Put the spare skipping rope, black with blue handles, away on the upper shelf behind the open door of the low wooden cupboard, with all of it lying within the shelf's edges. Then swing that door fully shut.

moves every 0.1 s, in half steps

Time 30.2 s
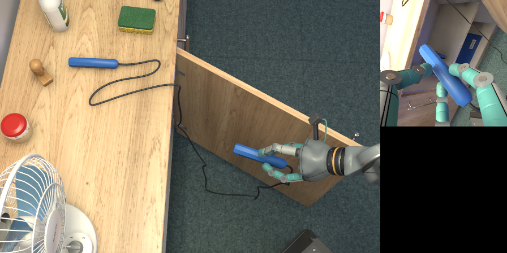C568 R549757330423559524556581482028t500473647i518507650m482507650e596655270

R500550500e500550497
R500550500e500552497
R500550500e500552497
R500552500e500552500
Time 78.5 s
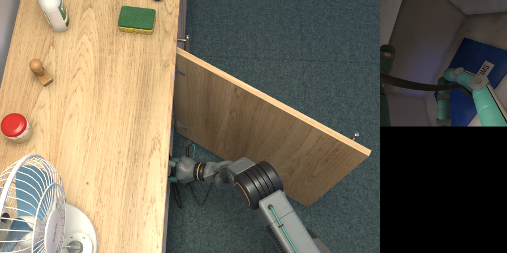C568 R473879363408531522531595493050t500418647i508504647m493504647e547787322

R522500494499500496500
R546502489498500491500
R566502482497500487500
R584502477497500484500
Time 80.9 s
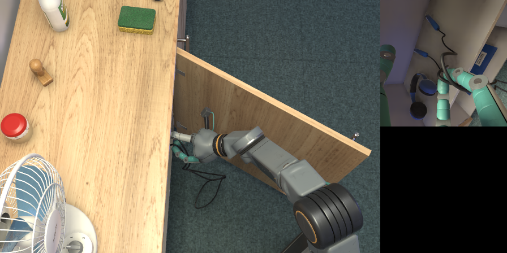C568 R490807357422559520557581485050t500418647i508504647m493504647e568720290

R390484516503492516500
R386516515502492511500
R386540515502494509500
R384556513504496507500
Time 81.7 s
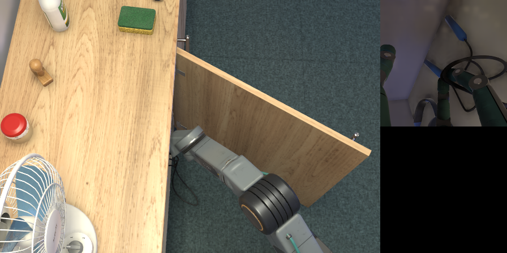C568 R450821361415551517550586490050t500418647i508504647m493504647e545742300

R391568512501500504500
R396562511
R403556510
R412548508500502497500
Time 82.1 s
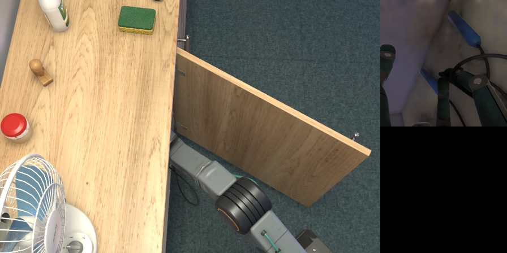C568 R431832363415550516549587491050t500418647i508504647m493504647e533759303

R422542507
R440530507500502497500
R461520504
R480508504
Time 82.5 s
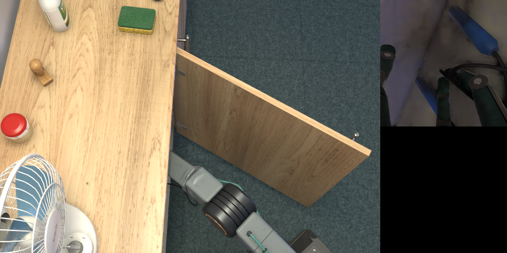C568 R421838364416552516551586490050t500418647i508504647m493504647e526773303

R493502501
hold
hold
hold
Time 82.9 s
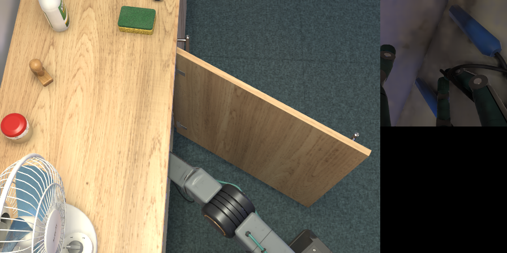C568 R421838364416552517551586490050t500418647i508504647m493504647e526775303

hold
hold
hold
hold
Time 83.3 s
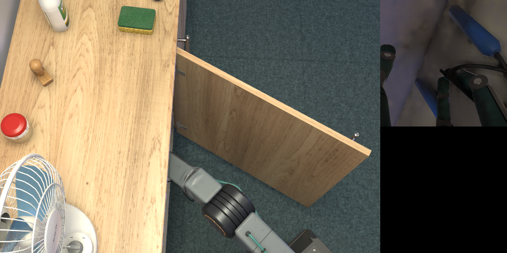C568 R421838364416552517551586490050t500418647i508504647m493504647e526775303

hold
hold
hold
hold
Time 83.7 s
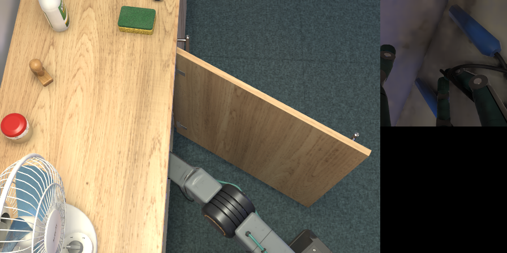C568 R421838364416552517551586490050t500418647i508504647m493504647e526775303

hold
hold
hold
hold
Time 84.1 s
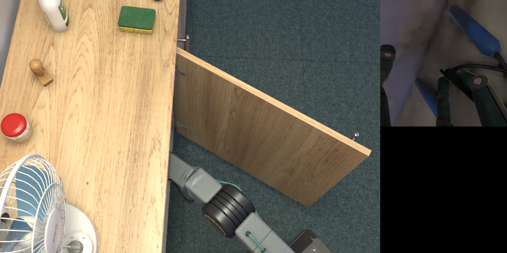C568 R421838364416552517551586490050t500418647i508504647m493504647e526775303

hold
hold
hold
hold
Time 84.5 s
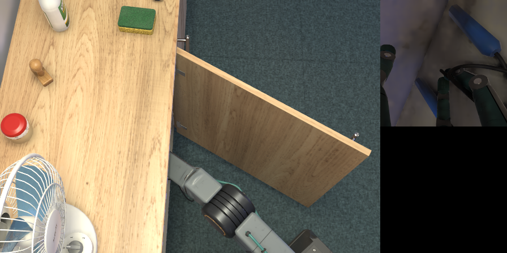C568 R421838364416552517551586490050t500418647i508504647m493504647e526775303

hold
hold
hold
hold
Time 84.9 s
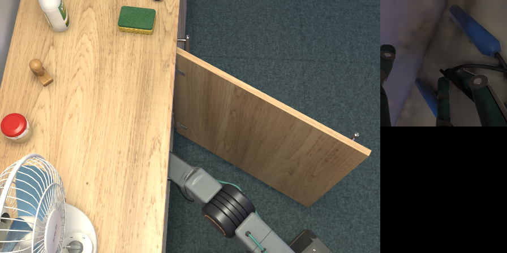C568 R421838364416552517551586490050t500418647i508504647m493504647e526775303

hold
hold
hold
hold
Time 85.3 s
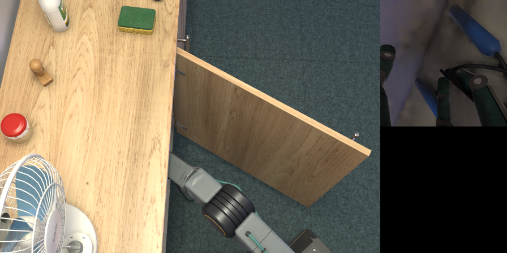C568 R421838364416552517551586490050t500418647i508504647m493504647e526775303

hold
hold
hold
hold
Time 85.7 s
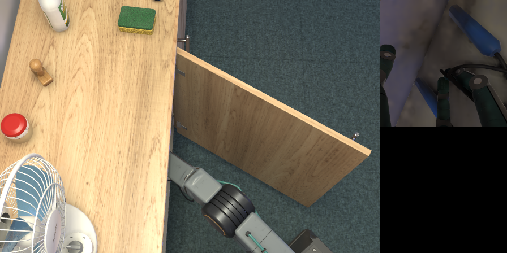C568 R421838364416552517551586490050t500418647i508504647m493504647e526775303

hold
Ri507504500m493504500
hold
Ri507504500m493504500
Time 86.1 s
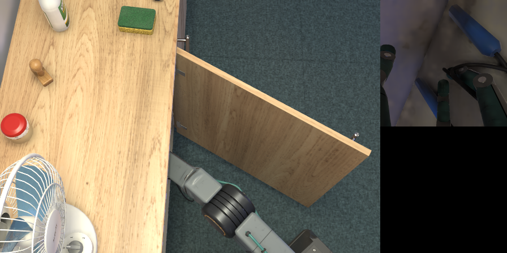C568 R421838364416552517551586490058t500418647i513507647m488507646e526775303

Ri508505500m493505500
Ri508505500m492505500
Ri509506501m491505501
Ri510506501m490506501
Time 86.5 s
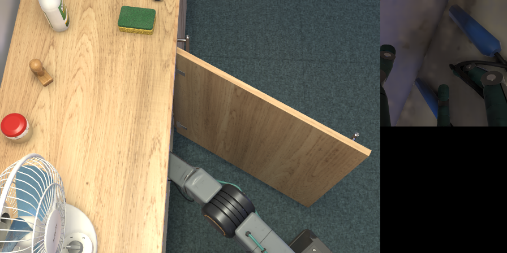C568 R421838364416552517551586490072t500418647i522513647m479512647e526775303

Ri511506501m489506501
Ri511506500m489506500
Ri511506500m489506500
Ri511506500m489507500
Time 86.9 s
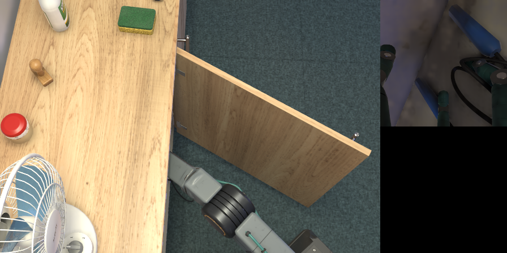C568 R421838364416552517551586490091t500418647i535520647m466519647e526775303

Ri511506499m489507499
Rm492505499
Rm495503499
hold
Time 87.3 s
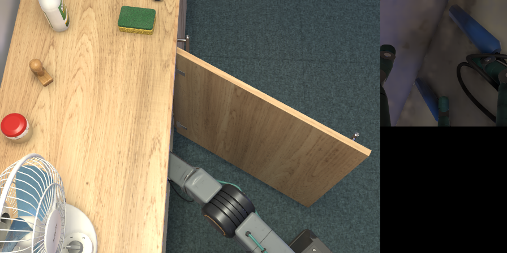C568 R421838364416552517551586490105t500418647i544525647m457525647e526775303

hold
hold
hold
hold
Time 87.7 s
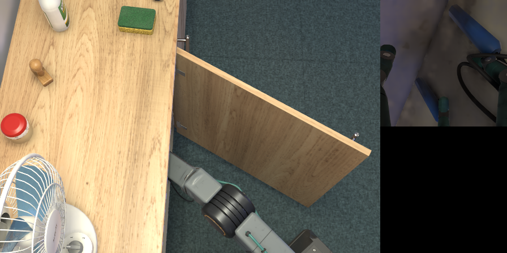C568 R421838364416552517551586490106t500418647i544525647m457525646e526775303

hold
hold
hold
hold
hold
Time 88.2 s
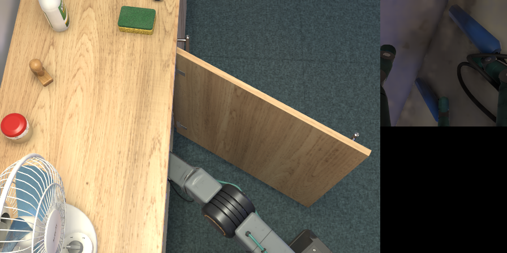C568 R421838364416552517551586490106t500418647i544525647m457525646e526775303

R510492499
R521488497
R540478494500500503500
R552474492
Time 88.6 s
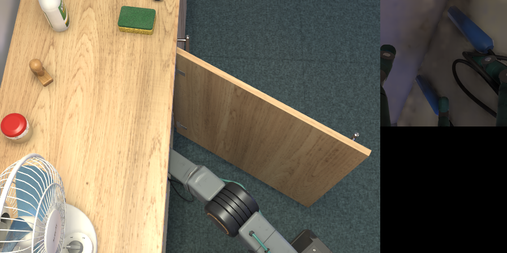C568 R425836364416551517550586490106t500418647i544525647m456525646e527771303

R562470491501500504500
R564468492
R569466491
R570466489
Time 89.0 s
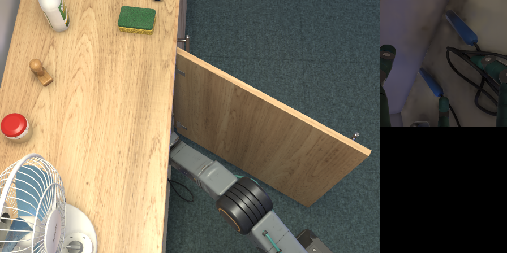C568 R436831362415549517548587490106t500418647i544525647m456525646e533758303

R576464490
R577462491
R567466492
R552474492
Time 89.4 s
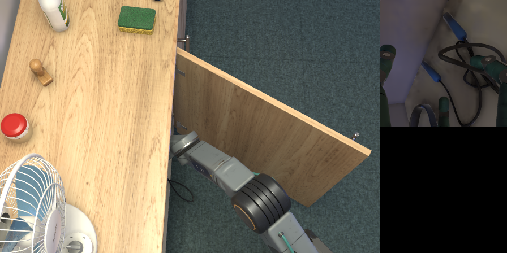C568 R449825361415549517548587490106t500418647i544525647m456525646e541747302

R530484495499498498500
hold
hold
hold
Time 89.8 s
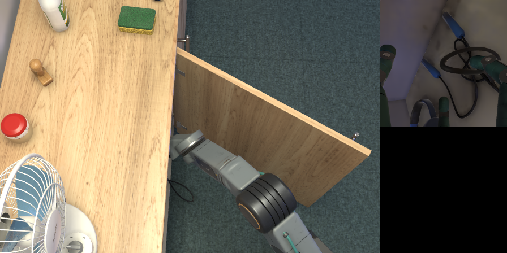C568 R452824361415550516549587490106t500418647i544525647m456525646e544744302

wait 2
Ri512507500
hold
Ri515509498
Ri512507498
